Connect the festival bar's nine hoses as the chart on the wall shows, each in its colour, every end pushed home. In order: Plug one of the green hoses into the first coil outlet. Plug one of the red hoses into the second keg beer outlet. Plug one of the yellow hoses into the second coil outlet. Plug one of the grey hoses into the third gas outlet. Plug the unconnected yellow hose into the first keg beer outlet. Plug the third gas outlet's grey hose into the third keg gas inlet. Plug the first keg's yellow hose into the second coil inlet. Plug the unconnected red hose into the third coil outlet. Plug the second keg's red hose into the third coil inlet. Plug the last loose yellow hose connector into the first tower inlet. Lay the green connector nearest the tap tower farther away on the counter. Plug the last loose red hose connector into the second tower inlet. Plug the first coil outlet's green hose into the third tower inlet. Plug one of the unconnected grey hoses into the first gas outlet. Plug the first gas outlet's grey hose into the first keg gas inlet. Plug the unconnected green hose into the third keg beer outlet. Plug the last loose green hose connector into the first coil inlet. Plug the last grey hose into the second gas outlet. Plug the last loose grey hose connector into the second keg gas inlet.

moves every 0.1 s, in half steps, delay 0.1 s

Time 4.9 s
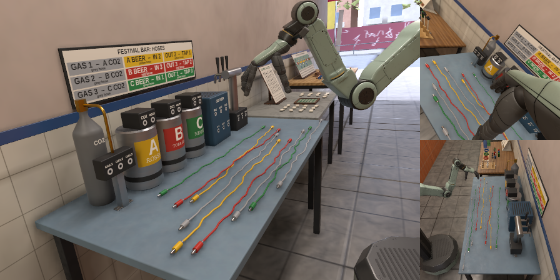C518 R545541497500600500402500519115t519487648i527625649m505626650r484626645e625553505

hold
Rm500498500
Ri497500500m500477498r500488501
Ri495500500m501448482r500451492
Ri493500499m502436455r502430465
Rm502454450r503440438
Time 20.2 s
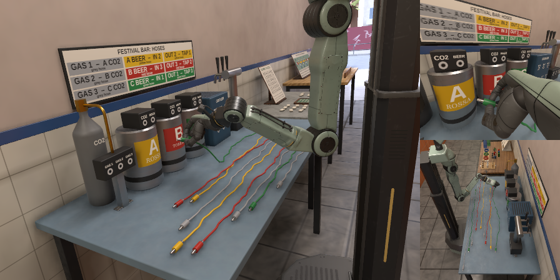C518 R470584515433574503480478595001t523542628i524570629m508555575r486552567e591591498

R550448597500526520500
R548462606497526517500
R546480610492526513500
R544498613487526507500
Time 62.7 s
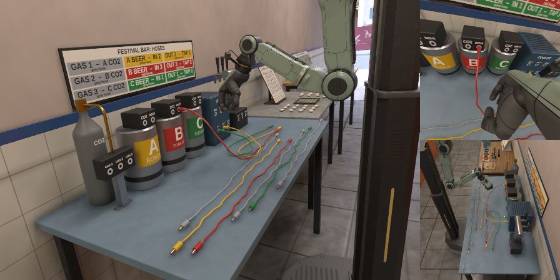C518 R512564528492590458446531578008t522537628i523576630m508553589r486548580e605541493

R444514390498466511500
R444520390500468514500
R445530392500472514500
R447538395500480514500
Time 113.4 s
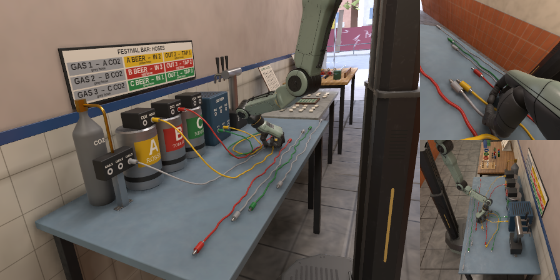C518 R568628590504597522598500480000t523543628i526562631m508552578r487550569e581539516

Rm500502499r500502499
Rm500501499
hold
R499502496
R497498485
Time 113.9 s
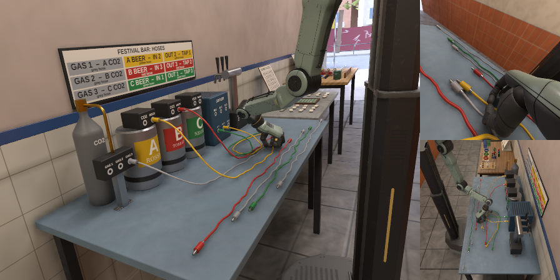C518 R568628590504597522598500480000t523543628i526562631m508554576r487552568e581539516

R491496470
R482494454t500507497
R478496442t500506498i500494497
R477498440t500507497i500493496
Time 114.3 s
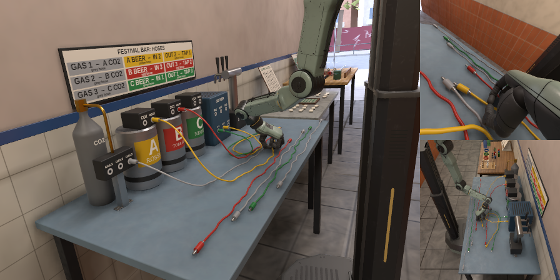C518 R565628582505597522598500480000t523543629i526562631m508554576r487552568e583540512

R478500442
R483502456t501508496i502492495
R491504470
R495502486
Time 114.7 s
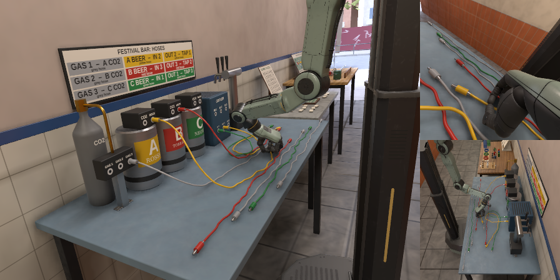C518 R561628571505597523598500480000t523544629i526563631m508554576r487552568e586541506

Rt500505498i500494497
Rt499504498i499496497r500499500
R500500500m500500501r500499501
Rm500500502
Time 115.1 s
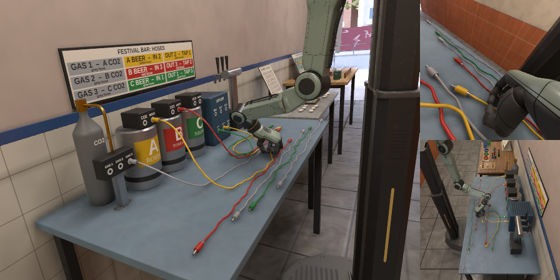C518 R561628570505597522598500480000t523544629i526563631m508554576r487552568e586541506

Rt500502499i500499498m500499504r500499503
Rt500497500i499506499m500499508r500499506
Rt500494500i499512499m500500507r500500508
Rt500493500i499512500m500500504r500499507
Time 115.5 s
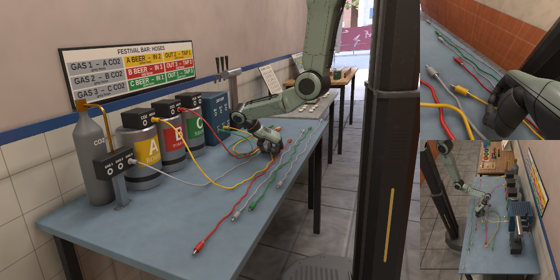C518 R561628570505597522598500480000t523543629i525566630m508552582r487550572e586541506

Rm500500503r500499505
Rm499499505r500498503
Rr500499502
hold
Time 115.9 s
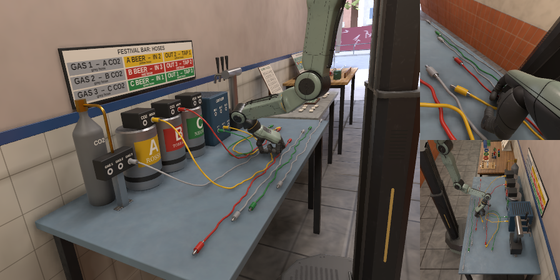C518 R561628570505597522598500480008t522537628i524576630m508552588r487549579e586541506

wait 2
R500494500
R500484500
R500474500
R500468500
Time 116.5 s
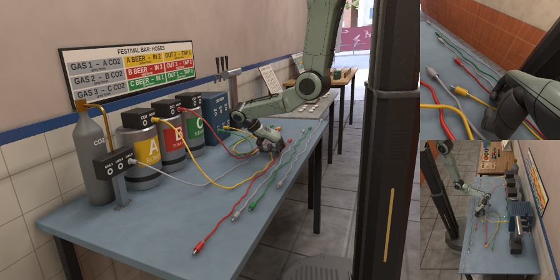C518 R561626570504597522598500480008t522537628i524576631m507552589r487548580e587541505

R500468500
R500474500
R500486500
hold
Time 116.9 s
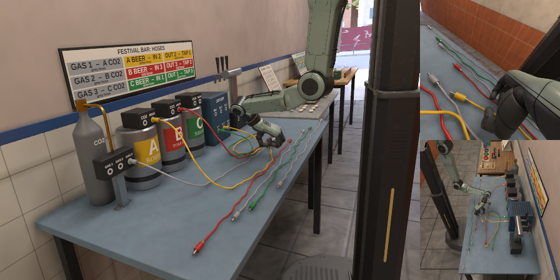C518 R561619570504597522598500480008t522537628i524576631m507552589r487548580e589541504

R500500500
hold
hold
R503498515502502499500
R506496533504502499500
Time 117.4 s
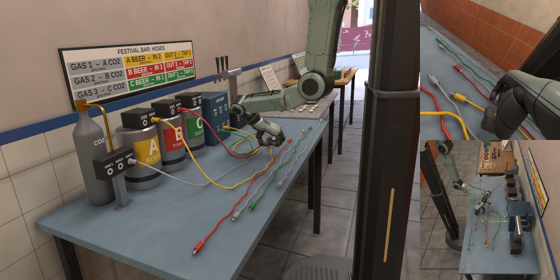C518 R561619570505597522598500480008t522537628i524576631m507552589r487548580e589541504

R512494551509500499500
R516494564514500495500
R517496576517502493500
R516496582520502493500
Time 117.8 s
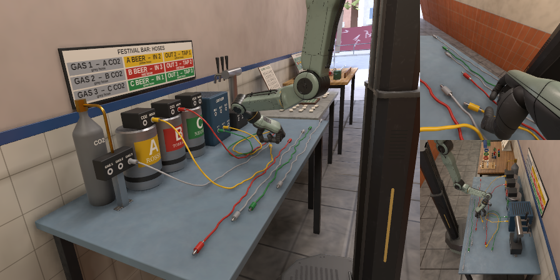C518 R564618582507595529598499479008t522537628i524576631m507552589r487548580e586541507

R516498574518500494500
R515498563515500497500
R512498548510500497500
R507500534508500497500
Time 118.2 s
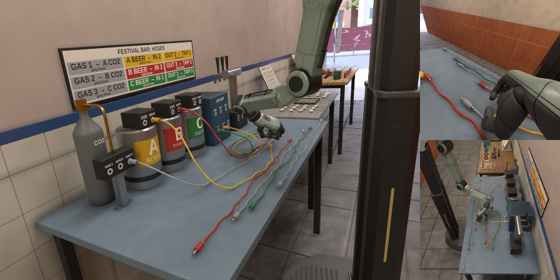C518 R567617598510591540598499478008t522537628i524576631m507552589r487548580e582539514

R503500522
R504500512
R502500506503500500500
hold
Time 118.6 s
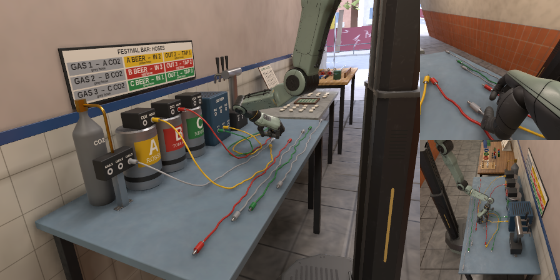C518 R568617603511590542598498478008t522537628i524576631m507552589r487548580e580539518

hold
R501510512
R503520525500502500500
R505528531
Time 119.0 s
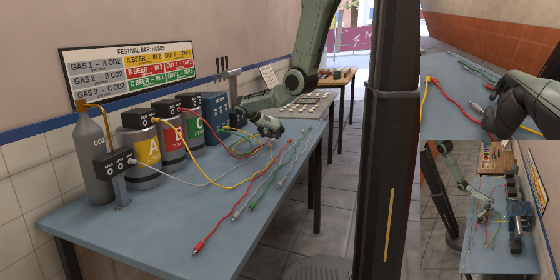C518 R569619605511590543597498478008t522537628i524576631m507552589r487548580e579538518

R505532531500502500500
R504530527500502500500
R503526518
R501520509
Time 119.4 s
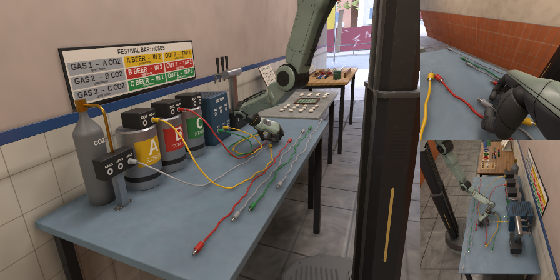C518 R570626611512590543597498476008t522537628i524576631m507552589r487548580e575535527

R501512504
hold
hold
Rt500501501i500498500
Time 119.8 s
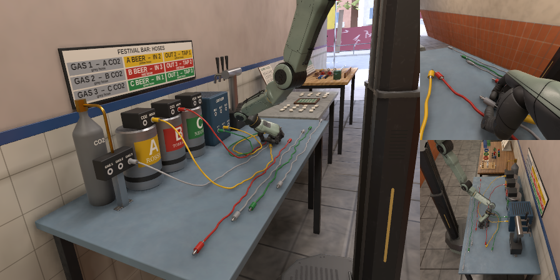C518 R570628612512590543597499476008t523537628i524576631m507552589r487548580e573534530

Rt500504501i500495500
hold
Ri500495500
Ri500499500
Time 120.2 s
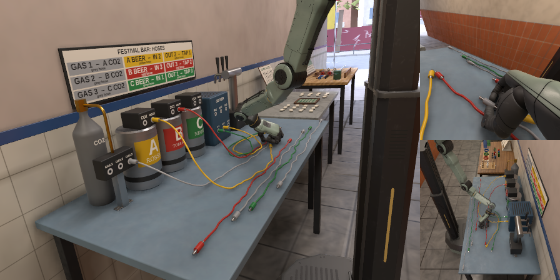C518 R569628612512590543597499476004t523539629i524572631m507552589r487548580e573534530

Rt500506496i501492496m500501499r500500499
Rt501515492i503484491m501500496r500500496
Rt502522488i505478487
Rm500500496r500500496
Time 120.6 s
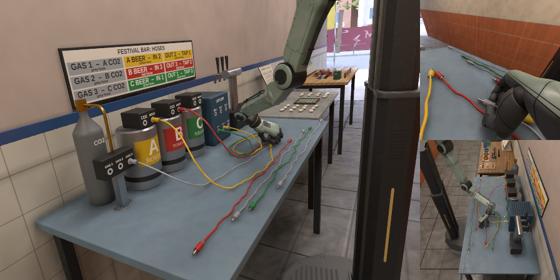C518 R570628612512590543597499476001t522541627i524570630m508552587r487548577e573534530

Rm500500496r500500497
Rt503522488i504479486m500500496r500500497
Ri505478486m500500496r500500497
Rm500500496r500501497
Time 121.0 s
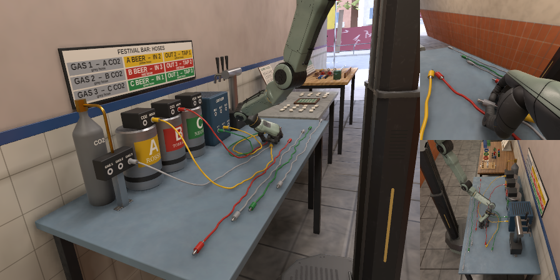C518 R570628612512590543597499476000t522542628i525569631m508552582r487549573e573534530

hold
Rm500500497r500501497
R500504497
Rm500501498r500501498
hold
Rm500502499r500502499
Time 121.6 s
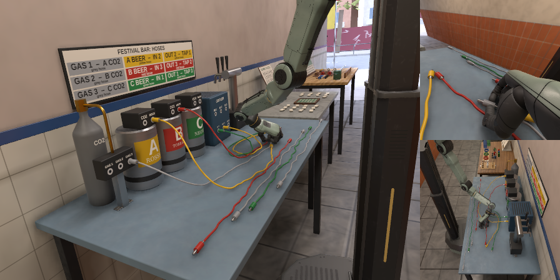C518 R570628612512590543597499476000t522542628i524569631m508553577r487550569e573534530

R500500497
R498486494498500501500
R494470492500498503500
R493460490499494508500t503519490i504481488m500500499r500500499
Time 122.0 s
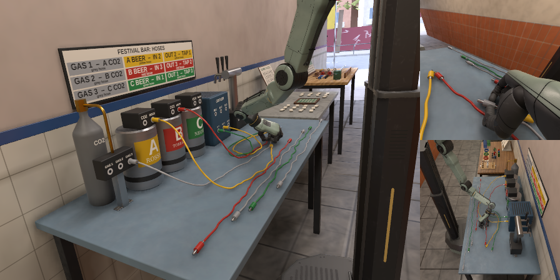C518 R569626611511590542597499476001t522542628i524569631m508554576r487552568e574535529

R492456489498490514500i504481489
R490456490498488518500t503521489i504479487
R487454489498484521500t504523487i505478485
R485450489497482524500
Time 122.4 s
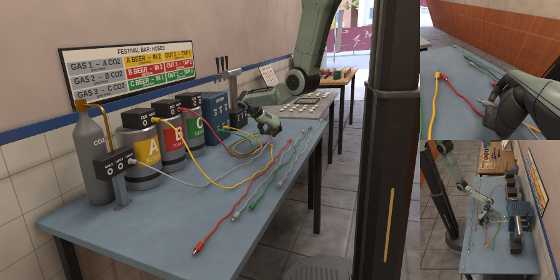C518 R567616609497591541598510484001t522542629i525569632m508554575r487552567e581539519

R479444488497480527500
R474438487498476531500m500500501
R470434485497474534500
R464430481497472534500
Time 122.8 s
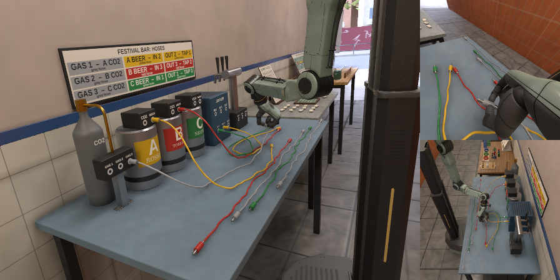C518 R560603606471589536595531499001t522542629i524569631m508554575r487552567e589541508

R456428480496470535500
R449430477494466533500
R447430477493466532500
R443434472492466530500
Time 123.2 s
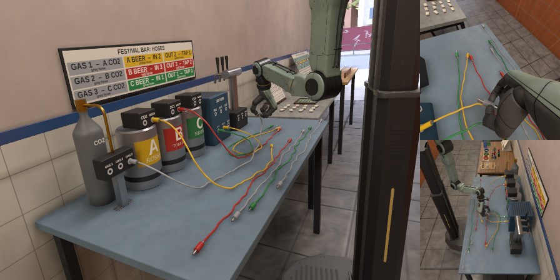C518 R549587600443579523582554519001t522542629i524569631m508554576r487552567e593541501

R437436471489464530500
R432442467488464528500
R428446465487464526500
R423454461486464525500
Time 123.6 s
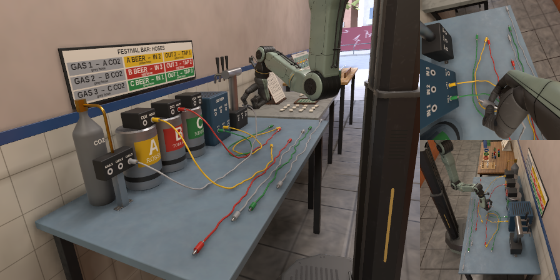C518 R534573592425566500562571533001t522542629i524569631m508554576r487552567e593541502

R418460460483464524500
R415468457481464521500
R410474456481464521500
R405484457480466520500
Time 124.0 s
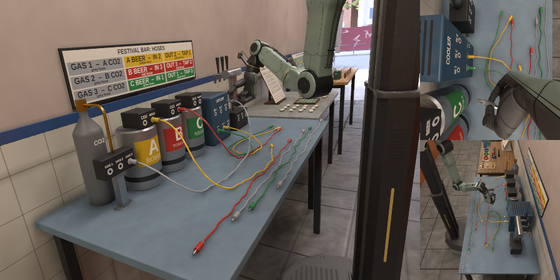C518 R516563581419551472540584538001t522542629i524569631m508554576r487552567e589541509

R405494460478468518500
R411500468482474516500
R423506479485480513500
R440506491491488509500
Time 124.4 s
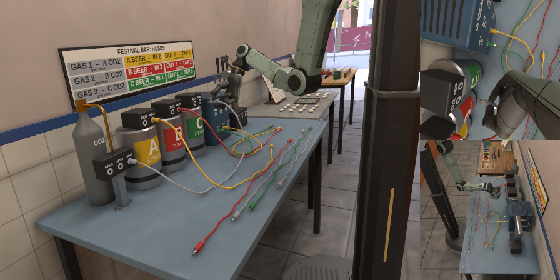C518 R496561572422535449521592532001t522542629i524569631m508554576r487552567e582539518

R455504503495494503500
R472504505
R483502504
Rt503521488i505479486
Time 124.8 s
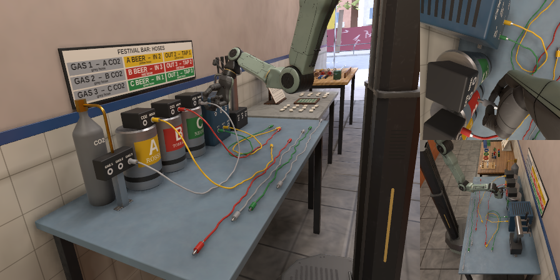C518 R488562572424531444517594530001t522542629i524569631m508554576r487552567e577537523

R498500501t503517491i504483489m500500498
Rt502512494i503487492r499501499
Rt502510495i503488493
hold
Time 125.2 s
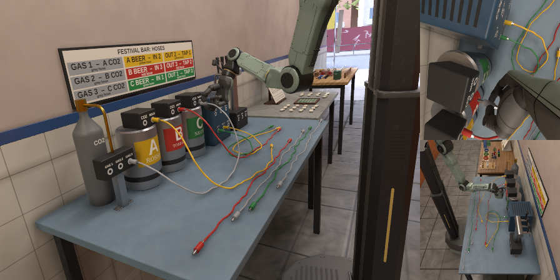C518 R487562572423531444517594530001t522542629i525569631m508554574r486552566e577537524

Rm500500501r500499501
hold
hold
hold
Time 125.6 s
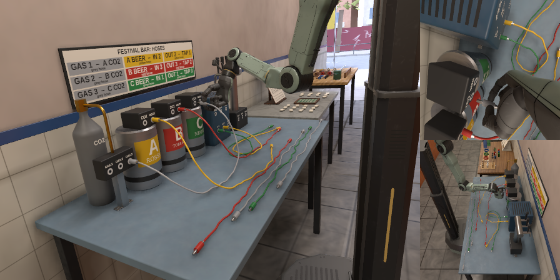C518 R487562572423531444517594530001t522541629i527569631m508554575r486552567e577537524

Rt502512494i500488493
hold
Rt502513494i501487493
hold
